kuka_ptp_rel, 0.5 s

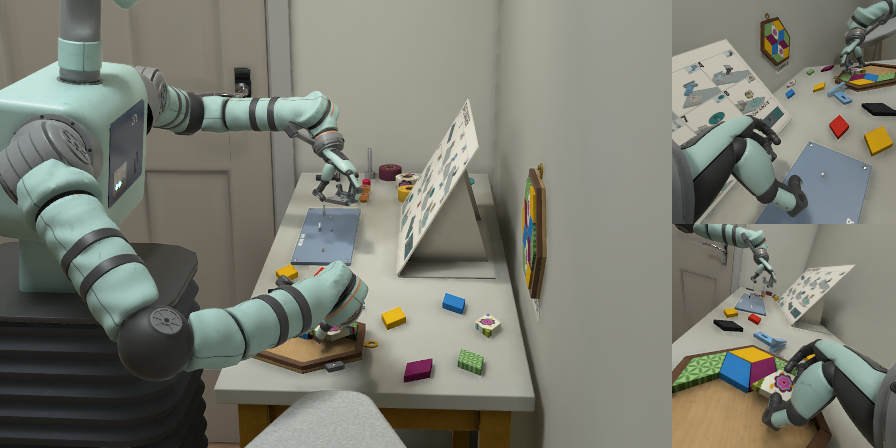R joints 43 46 -48 98 113 -58 -1, 422 -55 25, -36 37 -86, 50 85 16, 20, tips 13 16 91, 14 61 92, 6 37 56. L joints 1 71 5 107 125 -75 7, 395 360 94, -21 -37 -91, -87 49 0, 31, tips 13 -9 91, 13 -69 91, 5 -37 62. Torso joints 245. Base. Camera 562 -1456 705, -9 94 -34, 100 8 -2

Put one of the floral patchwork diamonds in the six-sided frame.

R: PTP_REL {A1 -0.61, A2 -1.04, A3 -0.22, A4 -1.43, A5 -0.35, A6 0.28, A7 -1.45}
R: GRIP(17.2)
L: GRIP(31.0)
